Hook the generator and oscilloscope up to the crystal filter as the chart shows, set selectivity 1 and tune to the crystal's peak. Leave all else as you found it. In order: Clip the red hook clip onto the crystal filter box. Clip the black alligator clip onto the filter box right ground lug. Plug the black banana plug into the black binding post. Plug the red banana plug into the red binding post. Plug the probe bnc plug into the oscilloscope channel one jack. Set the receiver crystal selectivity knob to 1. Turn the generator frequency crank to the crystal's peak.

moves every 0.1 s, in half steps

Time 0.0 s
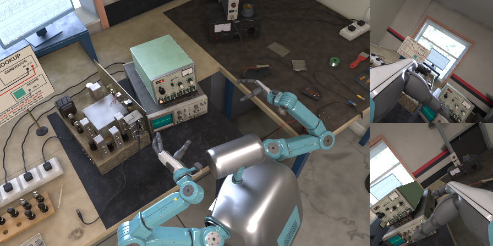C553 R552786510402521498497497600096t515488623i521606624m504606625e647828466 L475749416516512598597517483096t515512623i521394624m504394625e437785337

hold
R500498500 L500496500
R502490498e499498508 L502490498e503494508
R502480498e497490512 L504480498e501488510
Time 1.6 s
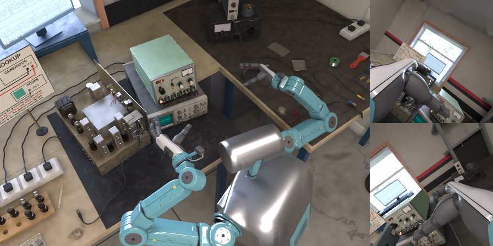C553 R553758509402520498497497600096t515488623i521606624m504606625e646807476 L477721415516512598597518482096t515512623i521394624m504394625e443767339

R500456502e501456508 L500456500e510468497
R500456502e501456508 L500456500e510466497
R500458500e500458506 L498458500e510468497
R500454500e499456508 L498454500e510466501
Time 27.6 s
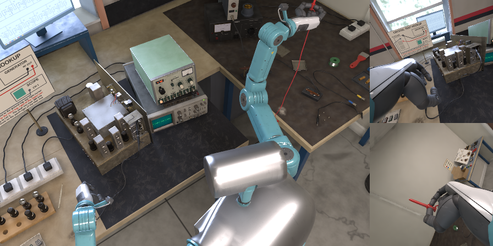C553 R607674510537488592592519466001t518534606i520556608m506545563e556746462 L401779378518589542571517432011t517472606i518435607m506457574e423771276

Rt502505498
hold
hold
hold
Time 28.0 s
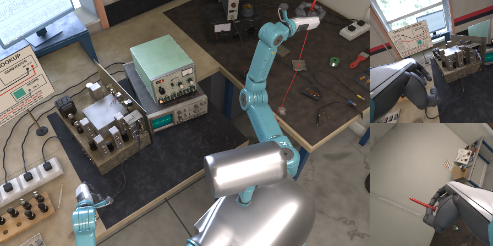C553 R607674510537488592592519466001t519534606i520556608m506545563e556746462 L401779378518589542571517432011t517472606i518435607m506457574e423771276

hold
hold
hold
R485500491500498500500
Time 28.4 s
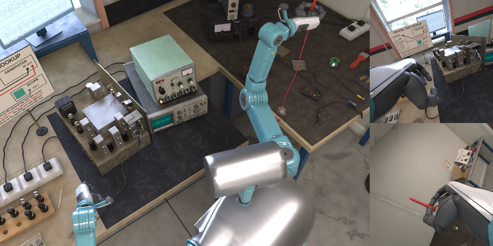C553 R606674509537488592592519466001t519534606i520556608m506545563e556746462 L402779378518589542571517432011t517472606i518435607m506457574e423771276

R469500482502496500500
R450500472504494498500
R437500467504494498500
R433500463504492498500e465512489
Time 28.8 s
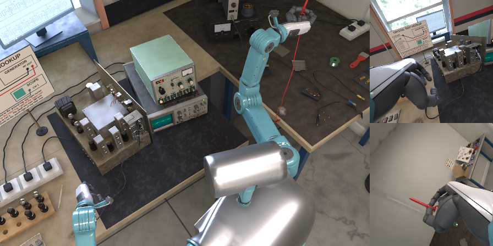C553 R595674503532485593594519471001t519534606i520556608m506545563e550749460 L401779378518589542571517432011t517472606i518435607m506457574e423771276

R431502461504492500500e469512488
R429502459504492500500i500495497
R424502458506490498500t500506497i500494496
R416502454508486497500t501507497i501493496
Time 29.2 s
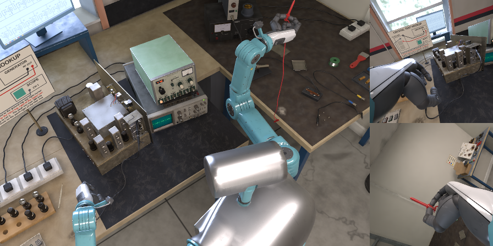C553 R579674494525481595596519478001t519534606i519555608m506545563e542751457 L402779378518589542571517432011t517472606i518435607m506457574e423771276

R408504451508480497500t501506497i501494497
R397506444510474497500t501507497i501494496
R389508439512468495500t501508497i502493496e447520464
R385510437514462495500t501509496i502492495e449526460
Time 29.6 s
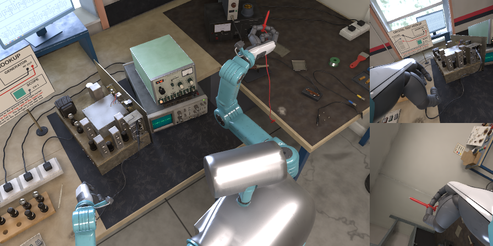C553 R555675482504473596599517500000t519535606i520555608m506545563e530756450 L401779378518589542571517432011t517472606i518435607m506457574e423771276

R383512439514456497500t501510495i502491494e446526454
R383512437514450497500e448526450
R383512437514446495500i500490494
R385512439513440493500e464526457
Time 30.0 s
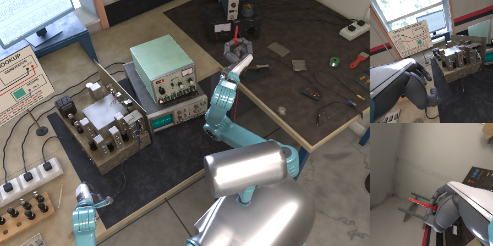C553 R529677468468463587592512538000t519535606i519555608m506545563e519761440 L401779378518589542571517432011t517472606i518435607m506457574e423771276

R387512443513434493500e484520477
R389512447511432493500e500514494
R394512448507434491500e504510502
R402512454505436490500e502510500
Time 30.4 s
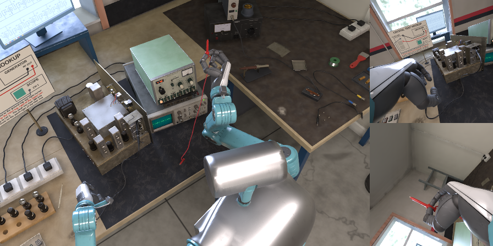C553 R504680455430461559563503577000t519535606i519555608m506545563e518765437 L402779378518589542571517432011t517472606i518435607m506457574e423771276

R410512459503440490500e502510500
R419510464501442490500e504506504
R427508468501446490500e511502509
R430508471499448488500e515500517
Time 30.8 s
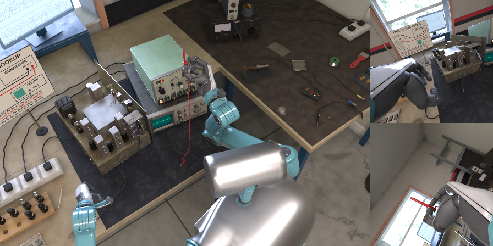C553 R486682446409466525527499596000t519535606i519555608m506545563e518767437 L401779378518589542571517432011t517472606i518435607m506457574e423771276

R430508473499448488500e522498524
R428508474499446488500e528498530
R430508473499448488500e530496530
R444506478499458490500e528494528
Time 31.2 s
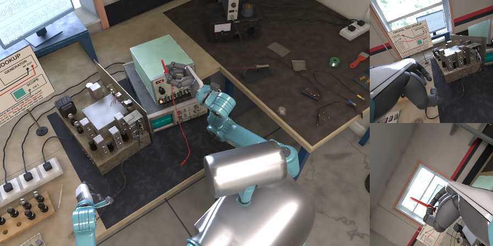C553 R470684438404474490490499599000t519535606i519555608m506545563e523766442 L401779378518589542571518432011t517472606i518435607m506457574e423771276

R461504487500470494500e526494524
R480502496500484498500e517496517
hold
R500500502t500506497i501493496
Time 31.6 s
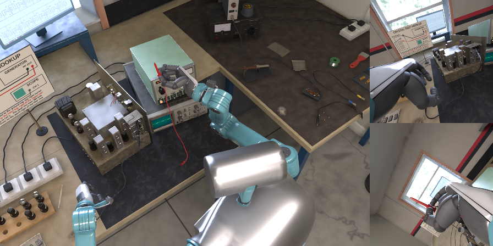C553 R466685436405476480480499598000t519535606i519555608m506545563e526766445 L401779378518589542571517432011t517472606i518435607m506457574e423772276

R500498502500500500500t500504499i501496498
R500500502
hold
R507506508498498498500e511502507
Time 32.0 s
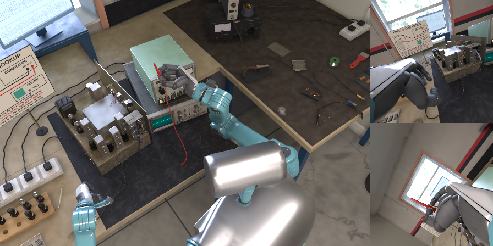C553 R466685437405476480480500598001t518534607i519556608m506545563e526766445 L401779378518589542571517432011t517472606i518435607m506457574e423772276

R518518523494496498500e529512518
R531532542488490497500e544530521
R547548562482486495500e566546525
R556558574478484496500e580554524
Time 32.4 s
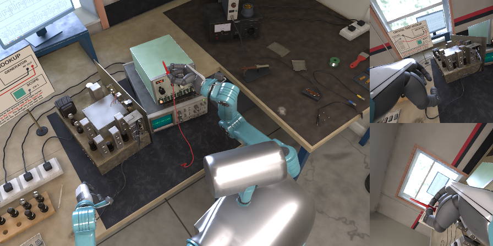C553 R474693447406476475472511595001t518534607i519556608m506545563e536771449 L401779378518589542571517432011t517472606i518435607m506457574e423771276

R560562575478482496500
R560562574477484494500
R558566572477488494500
R555572566477494492500
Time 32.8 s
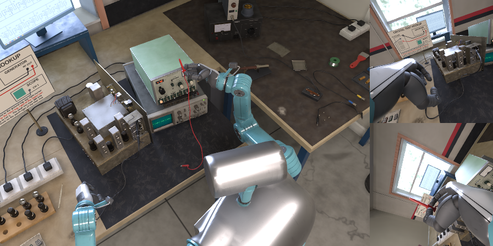C553 R487707462408475470463527589001t518534607i519556608m506545563e552783451 L401779378518589542571517432011t517472606i518435607m506457574e423771276

R555578560477500490500
R552582554477504488500t501506497i501494497
R552586550477506488500t501505497i501495497
R552586548477506488500t501506497i501494496
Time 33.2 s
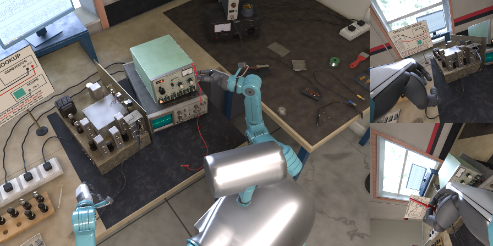C553 R499725474405477477469545583001t518535606i519556608m506545563e564793447 L401779378518589542571517432011t517472606i518435607m506457574e423771276

R550586548477508486500t501507497i501493496
R544590545477508486500t501508496i501492495
R531596536475504486500t501509496
R506598520473500486500t500506498i501494497
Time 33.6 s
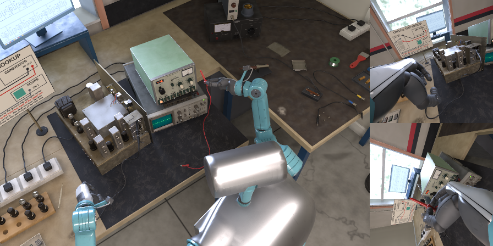C553 R507745483403483484477562575000t518535606i519555608m506545563e574801440 L402779378518589542571517432011t517472606i518435607m506457574e423771276

R474596496473496486500t500505498i501495497
R448592476473494488500t501504498
R437586467473492490500t501504498i501496497
R433582463475490492500 L503500510498500504500
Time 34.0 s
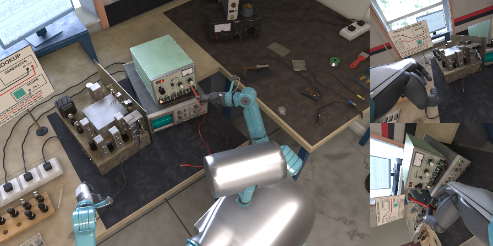C553 R496765478402488482479578559001t519534606i519556608m506545563e572808433 L401779378518589542571518432011t517472606i518435607m506457574e423771276

R431582463475490492500 L508502529499500512500
R431582463475492492500 L514502553502500520500
R431580463475492492500 L518502577502500530500
R429576463477494492500t500505498i501495498 L523502592503500538500
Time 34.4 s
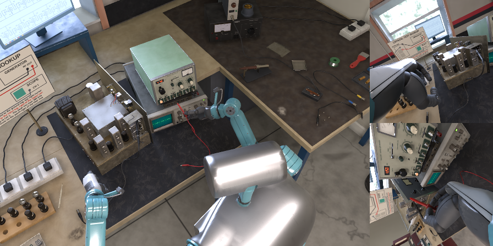C553 R483780470403489478480587545001t519534606i519556607m506545563e567812425 L403779388505591542568528432011t517472606i518435607m506457574e421776286

R425574462481498493500 L526502598503500540500
R419568460485502493500e480510477 L528502598505500540500
R415562461490506495500t501506498i501494497e493502492 L526504596505500540500
R413558463494510494500t501507497i501493496e494498502 L526504596503500540500
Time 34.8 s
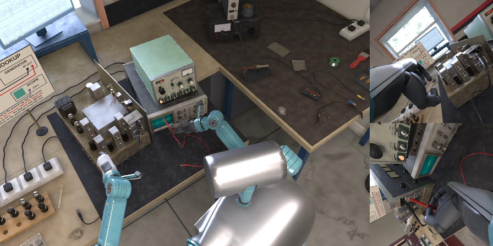C553 R463796461402491480485593534000t518535606i519556608m506545563e562814421 L408780412476586545555550433011t517472606i518435607m506457574e422782306

R411556463496512494500t501508496i501492495e484496505 L526506596503500540500
R411554463496514496500t501509496i502491495e470494502 L526506596503500538500
R411554465494514496500t501510495i502490494e457494491 L524506596505500538500
R420542478496512496500e447490488 L524506596505500540500
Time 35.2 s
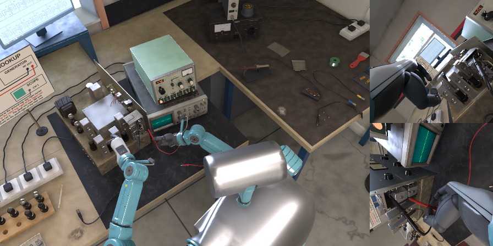C553 R444808454401493490490594532000t518535606i519555608m506545563e556813420 L413780433453575547539565434011t517472606i518435607m506457574e428785325

R440516507 L524508598503500540500
R462498525 L521508589503500536500
R478492528498502498500 L517508569502502528500e528494552
R489492519t501507497i502493496 L509506543502502520500
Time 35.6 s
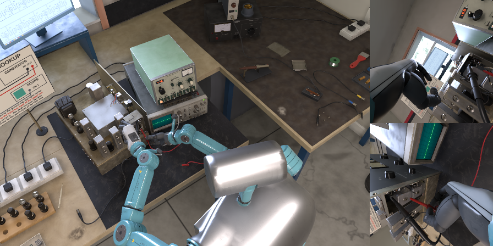C553 R436809458400494492492595531000t518535606i519555608m506545563e547809422 L417781450437561548522573435011t517472606i518435607m506457574e436785339

R495494508t500504498i501496497 L501502518
L500502504
R500500500i500495497
hold
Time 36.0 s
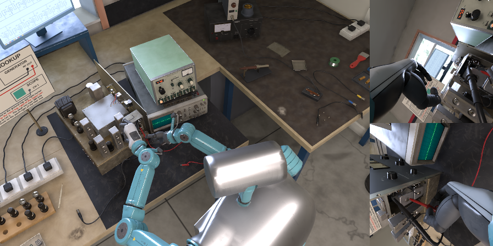C553 R436808459400495492492595531001t518535606i519556608m506545563e546809423 L417781451436560548520574435011t517472606i518435607m506457574e437785341

hold
R498500504
R497500510
R495498516498502500500
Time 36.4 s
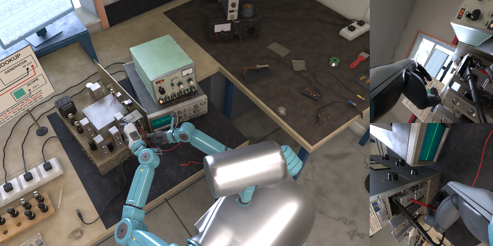C553 R435808460400495492493595531001t518535606i519556608m506545563e546808423 L417781451436560548520574435011t517472606i518435607m506457574e437785341

R493496519
R493496515e495490514
R495498510e501490516
R498498506e503494512
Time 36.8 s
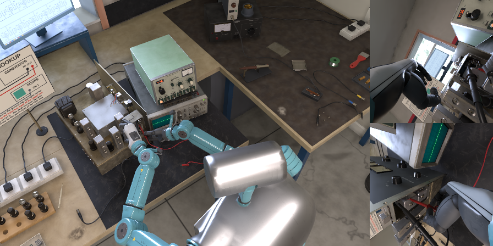C553 R434808463400495493493595530001t518535606i519556608m506545563e545806426 L417781451436560548520574435011t517472606i518435607m506457574e437785341

hold
hold
hold
R498500502t501506498i501494497
R496498504
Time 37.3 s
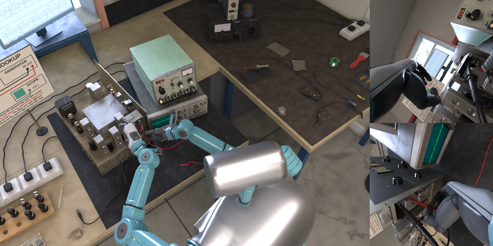C553 R434807464400495493493595530000t518535606i519556608m506545563e545806426 L417781451436560548520574435011t517472606i518435607m506457574e437785341

R494498506i501493497
R495496508
R497496508
R496498506
